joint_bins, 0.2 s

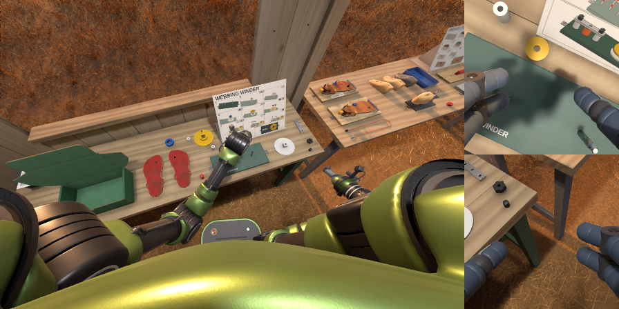R joints 76 -20 135 -116 104 -130, 320 -480 994, 65 -41 -64, -53 -85 0, 59, tips 0 -39 146, 12 38 146, -12 38 146. L joints -39 9 106 -9 -69 155, 528 -48 931, 35 25 -90, 58 -81 0, 56, tips 0 37 146, 12 -36 147, -12 -36 147. Torso joints 649. Base. Head -4 62. Camera 96 -5 1636, 47 -3 -88, -7 -100 0

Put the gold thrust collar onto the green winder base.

128 128 128 128 128 128 121 128 128 128 128 128 128 128 128 128 129 125 130 126 131 128 113 128 128 128 128 128 128 128 128 128 128 128 128 128 128 128
